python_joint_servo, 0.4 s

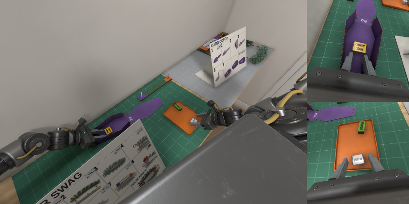R joints 40 88 -112 121 22 -17 -118, 330 -450 898, 63 24 -74, 36 -93 0, 60. L joints 58 27 -89 82 -34 3 -131, 530 25 879, 9 -72 -69, -99 -11 0, 30. Torso joints 859. Base. Head -31 51. Camera 113 -40 1549, 54 -33 -78, -52 -85 0
right.servo_j([0.698, 1.532, -1.950, 2.103, 0.389, -0.291, -2.055])
right.gripper.move(0.060)
left.servo_j([1.015, 0.464, -1.559, 1.434, -0.587, 0.044, -2.280])
left.gripper.move(0.030)
torso.move(0.859)
base.move(0.000, 0.000, 0.000)
head.move(-0.550, 0.891)

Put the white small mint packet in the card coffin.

right.servo_j([0.693, 1.494, -1.946, 2.070, 0.391, -0.299, -2.043])
left.servo_j([1.011, 0.456, -1.567, 1.416, -0.590, 0.040, -2.284])
